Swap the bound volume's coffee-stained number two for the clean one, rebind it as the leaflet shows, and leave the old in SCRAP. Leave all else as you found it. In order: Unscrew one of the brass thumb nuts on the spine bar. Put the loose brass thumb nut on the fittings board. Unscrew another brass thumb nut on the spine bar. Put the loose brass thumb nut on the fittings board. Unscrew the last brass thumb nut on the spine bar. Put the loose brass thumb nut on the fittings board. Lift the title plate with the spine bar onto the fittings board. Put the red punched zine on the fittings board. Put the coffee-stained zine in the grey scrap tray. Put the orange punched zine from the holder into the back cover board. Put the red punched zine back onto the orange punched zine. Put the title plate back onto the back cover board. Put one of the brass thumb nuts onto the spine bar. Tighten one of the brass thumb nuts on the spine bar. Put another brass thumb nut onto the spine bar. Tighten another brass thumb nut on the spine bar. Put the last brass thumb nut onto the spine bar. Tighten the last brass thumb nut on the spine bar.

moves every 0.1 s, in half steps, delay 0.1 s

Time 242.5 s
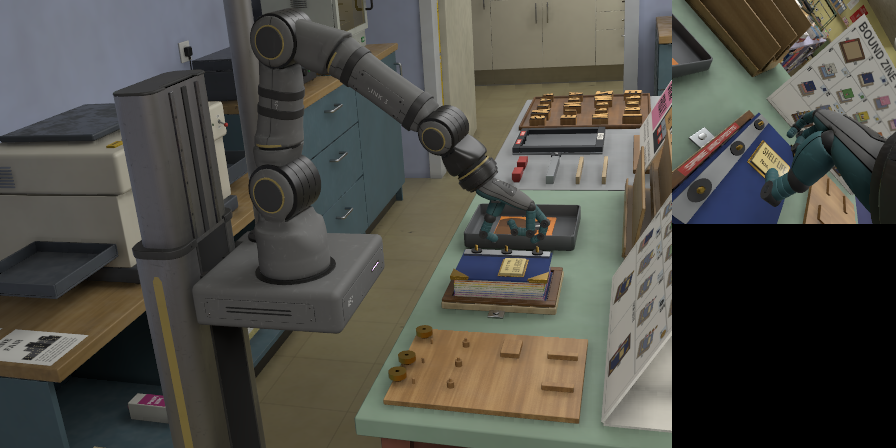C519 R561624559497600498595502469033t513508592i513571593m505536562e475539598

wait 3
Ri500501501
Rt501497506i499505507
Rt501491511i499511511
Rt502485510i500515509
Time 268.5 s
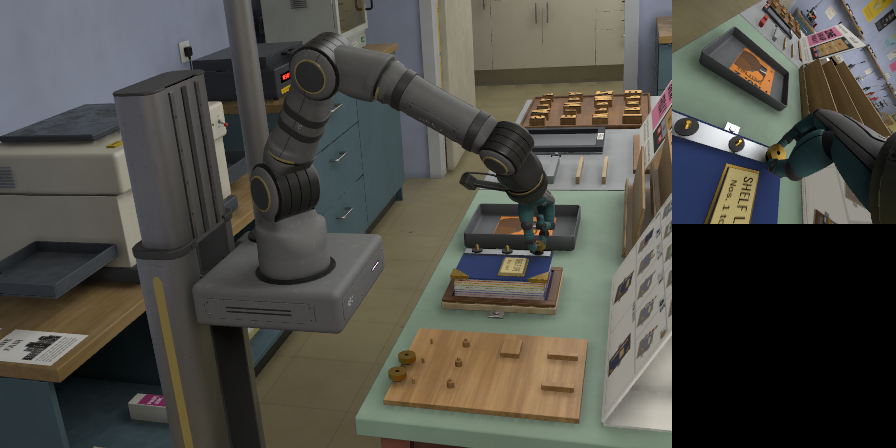C519 R571627566500600500575500566010t512523604i513555605m506537555e492549575

R498500498500646500500
R498500498498626500500
R498498498498606498500
R500498500498588498500e492492554
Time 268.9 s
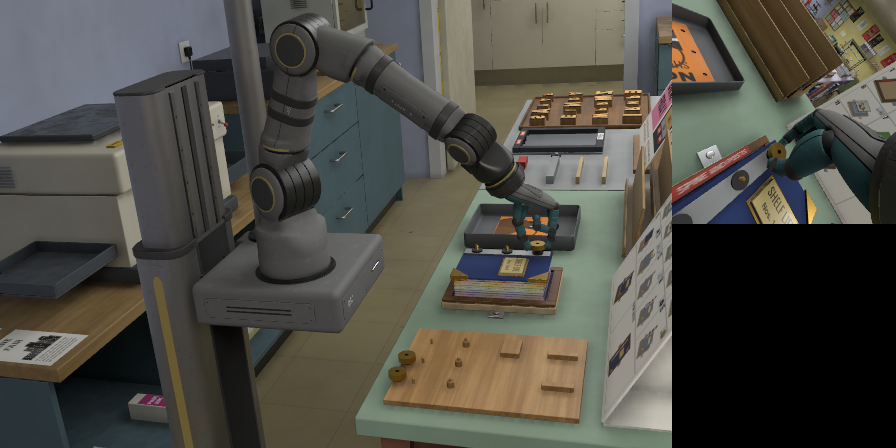C519 R571628566498600500600502496010t513525604i513556605m506538553e484542589

R502498500500578498500
R502500502500578498500e510500544
R502500500498580500500
R502498500496586500500e526504545
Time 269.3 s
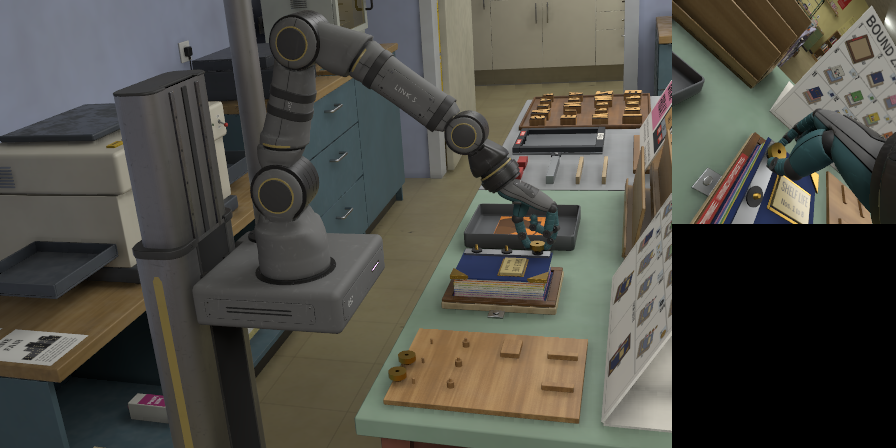C519 R571628566500600502588501453010t513525604i513556605m506538553e483541597

R502498498496594500500
R502498496496612500500
R502498496496632502500
R502498496496646502500
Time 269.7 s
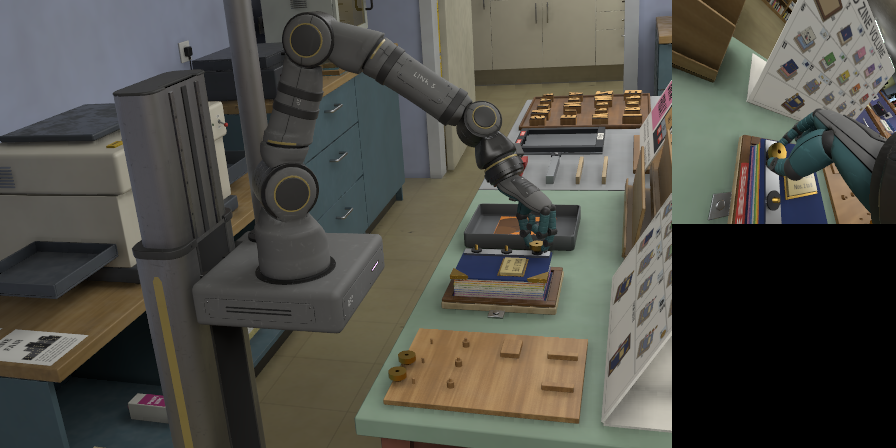C519 R571628566501600502553502415010t513525604i513556605m506538553e487541603

R502498496496654504500
R502498498496654504500
R502498500498656504500
R502500500498654504500
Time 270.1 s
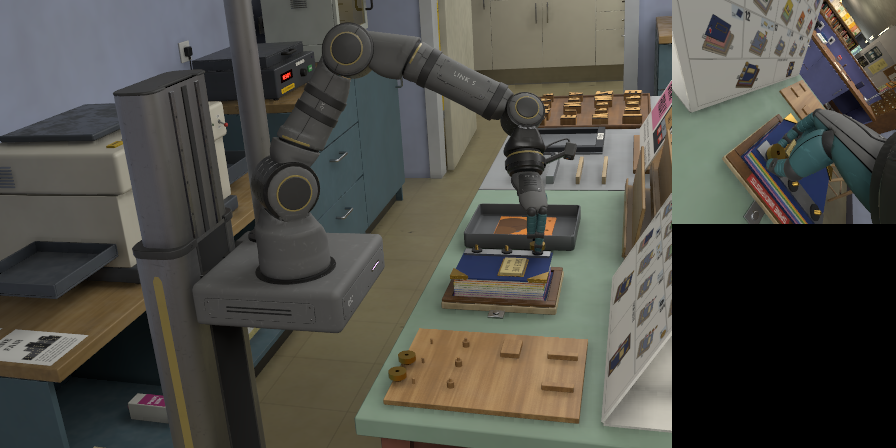C519 R571627566501600501474501403010t512523604i513554605m506537553e502549610

R500500500500648502500
R500500500500626504500
R500500500500604504500
R500500500502588504500
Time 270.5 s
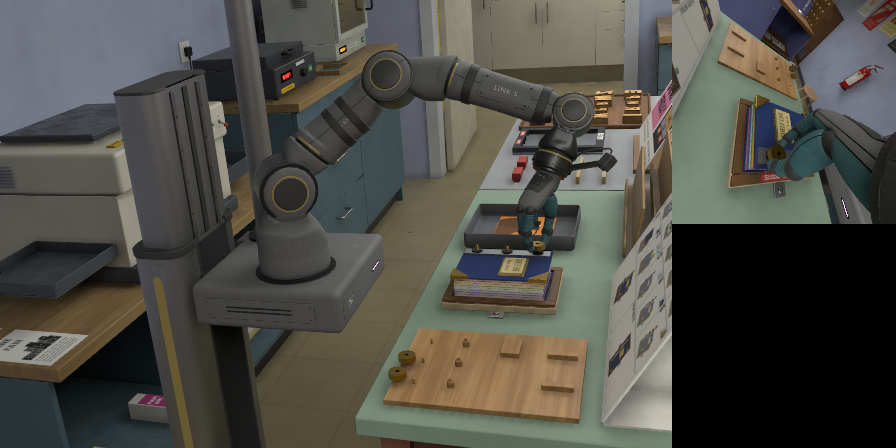C519 R571628566501600500414501449010t512523604i513555605m506537553e518563609

R500498500502572502500
R500498500502550502500
hold
Rt503513497i502489497
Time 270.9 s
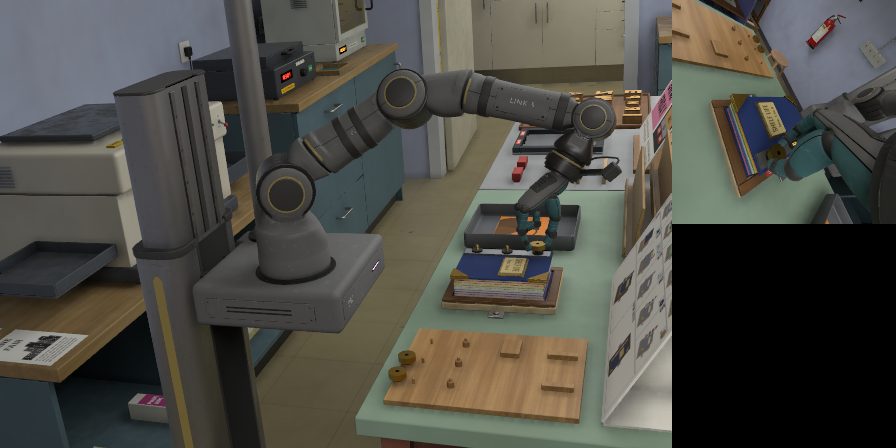C519 R571628566501600500401501484010t512523604i513555605m506537553e524571602

Rt503509498i501493498m500500499
R500500500500500500500t502506499i500496499
Ri500495499m500500501
hold
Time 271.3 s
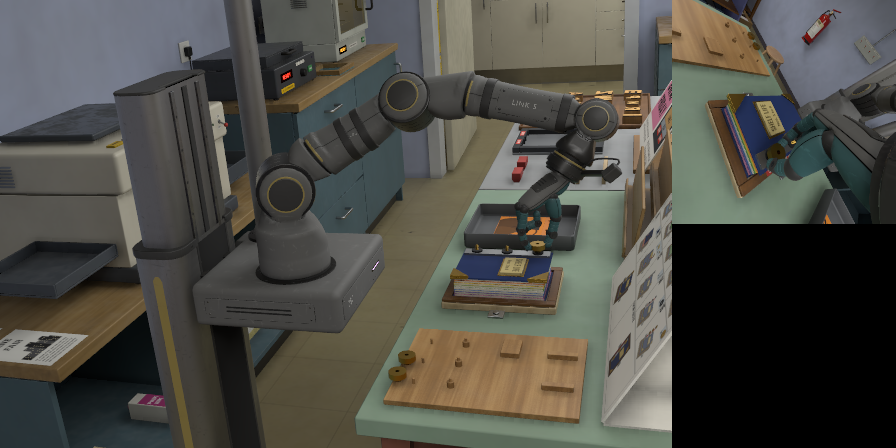C519 R571628566500600500401500486011t513523604i513556605m506537552e525572601

R500498498500496500500t501504499i501496499m500500501
R498498498500482500500t500501500i500499500m500500499
R498500498500462500500t500499500i500501500
R498500500500436500500t500498500i500501500
R500500500500414500500t500498500i500502500
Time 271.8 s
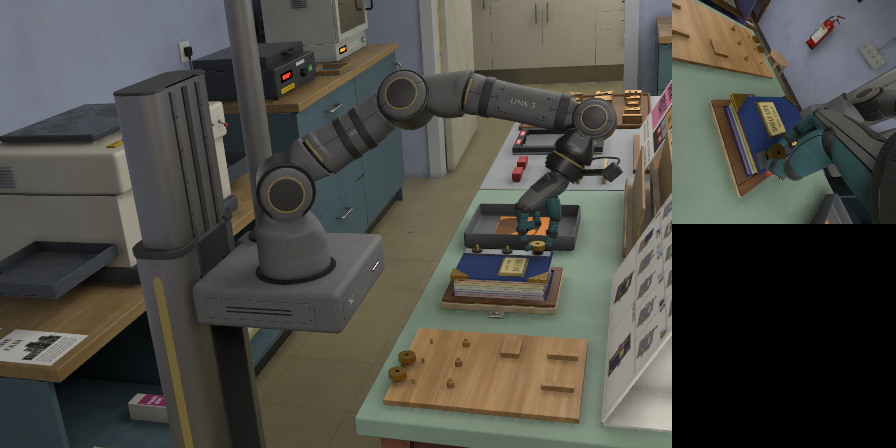C519 R571628566500600500402500479012t513522605i512557605m506537553e524571603

R500498500500390500500t500498500i500503500
R500498500500372500500t500497500m500500502
R498498500498360500500m500500505
R498498500498354500500i500501500
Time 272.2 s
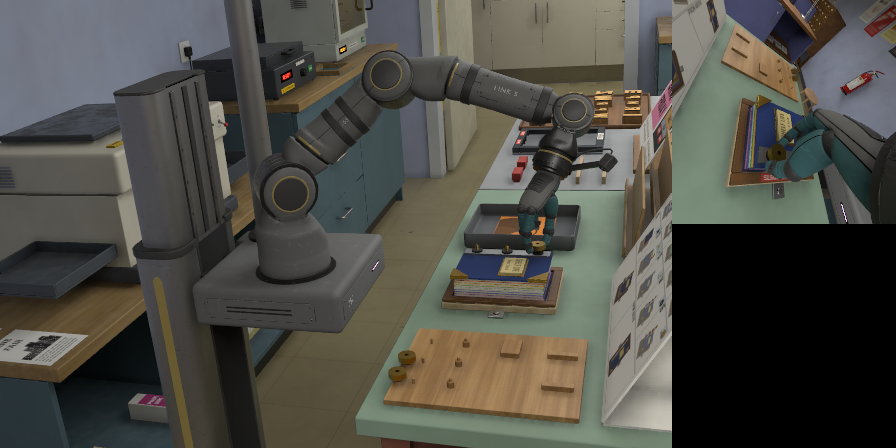C519 R571628566500600501426501433016t513520605i513559605m506537553e517561610

R500498500498354500500m499500505
R500500502500354500500m499500505
R500500502500354500500
R500500502500356500500m500500502
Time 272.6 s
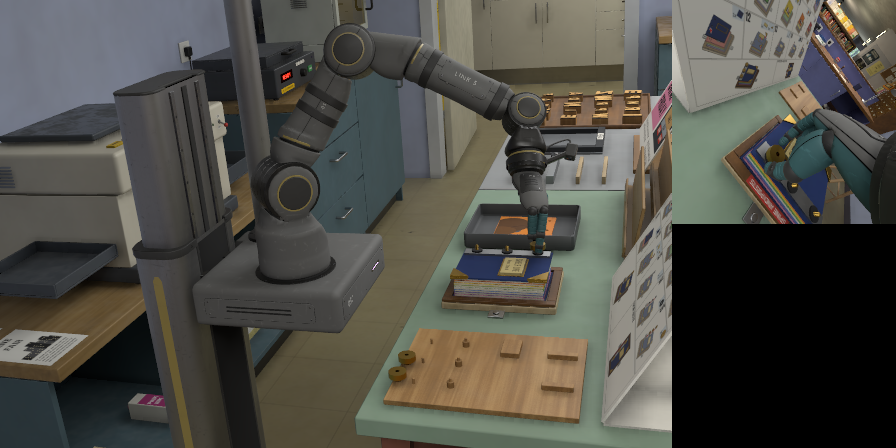C519 R571627565500600500494500400018t513518605i513560605m505537559e501548611

R498500502500362500500m500500501
R498500502502370498500m500500501
R498500500500386498500
R500498496500404496500m500500501
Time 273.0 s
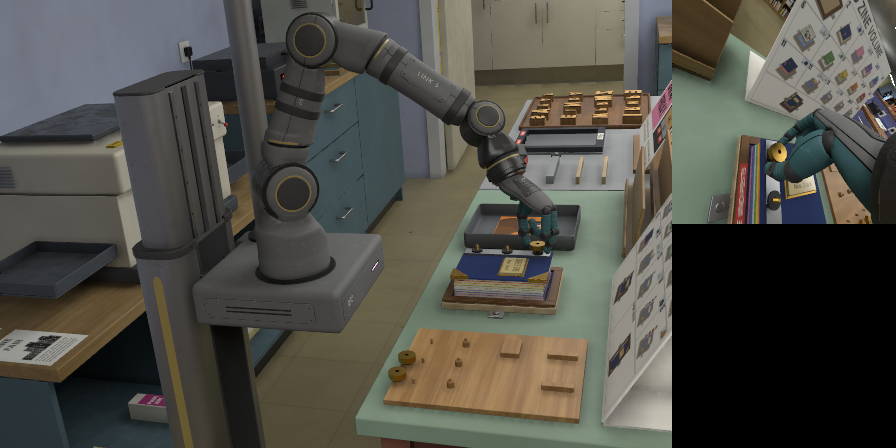C519 R571628566499600501565501424018t513518605i513560605m505537561e487541603

R502496494498418496500e478498459
R502496494500424498500
R502496494500422498500e494504452
R502496496502414500500
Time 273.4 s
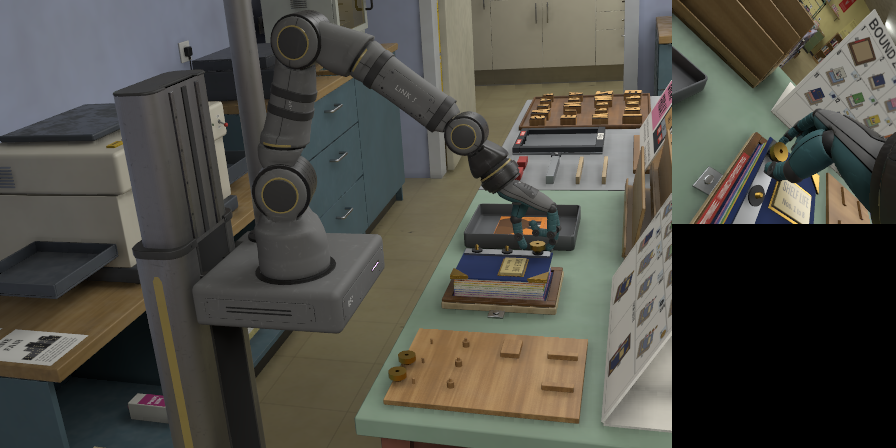C519 R571628566499600500593501464018t513518605i513561605m505537562e483541597

R504496498502408498500
R504494500502394496500e519518433
R504496500502378496500
R504496498504364496500
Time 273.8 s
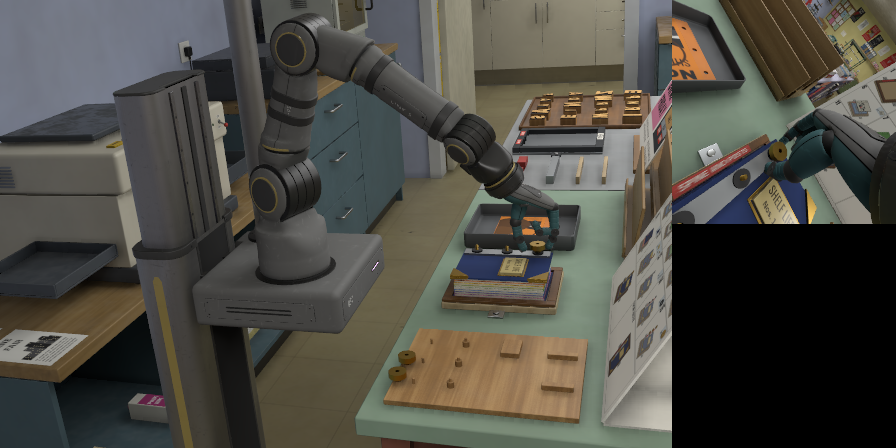C519 R571628566498600499599502511018t513518605i513561605m505537562e484542589

R502496498504356498500
R500498498504354500500
R498500496502354500500
R498502496500354500500
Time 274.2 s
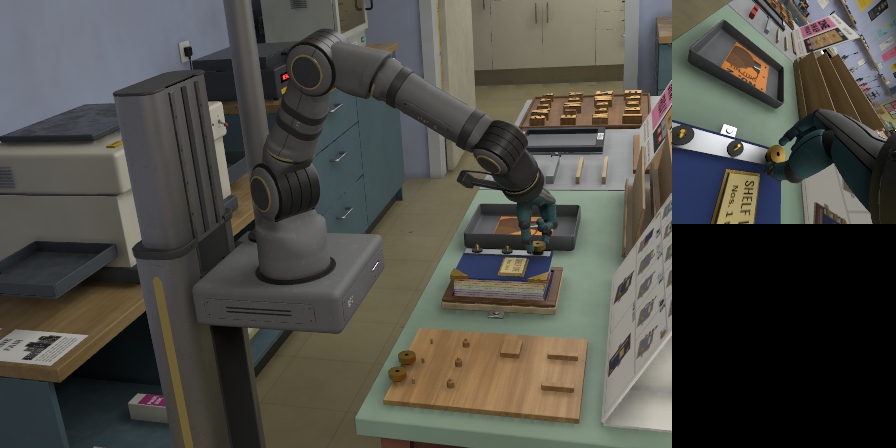C519 R571627566500600499566500575018t513518605i513561605m505537562e492549576

R498502496500354500500
R498502498500356502500
R498502498500356502500
R500502498498370502500
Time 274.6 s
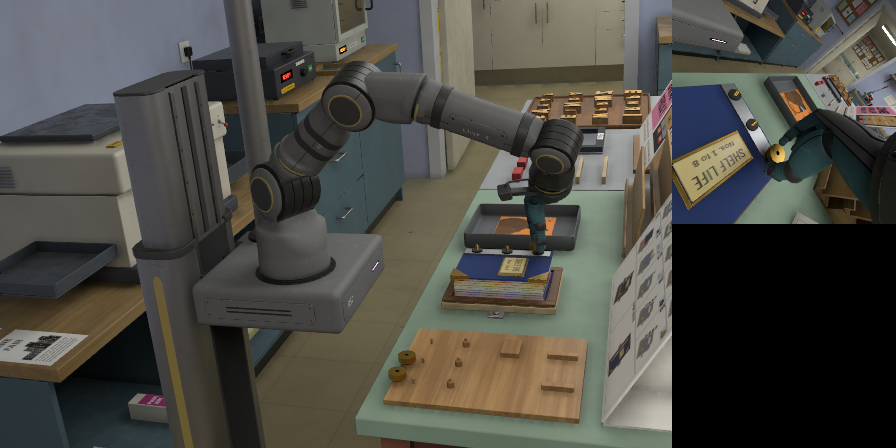C519 R571627566502600500493500600018t513518605i513561605m505537562e505562567

R500500498498386502500
R500500500498422502500
R500500500498454504500
hold
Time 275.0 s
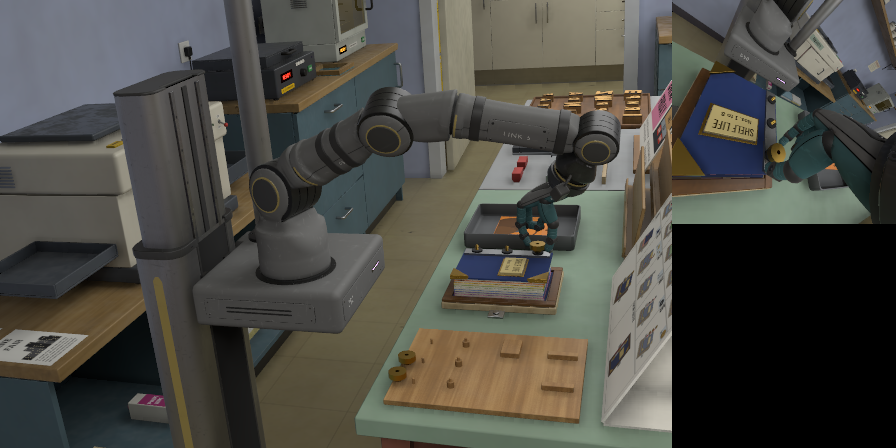C519 R571627566501600501434500576018t513518605i513561605m505537562e516573570

hold
hold
R498500500500500500500
hold
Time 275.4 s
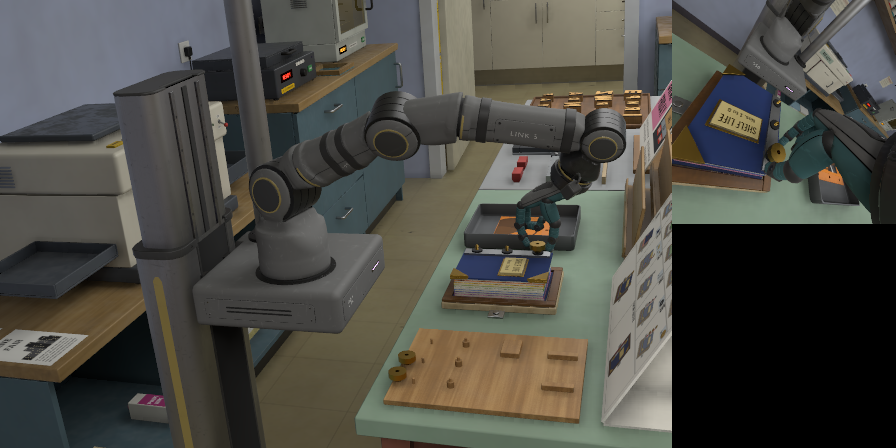C519 R571628566500600500428500570018t513518605i513561605m505537562e518574571

hold
hold
R500498498500502500500t500502500i500498500
Rt500505500i500494500
R500498498500506500500t500505500
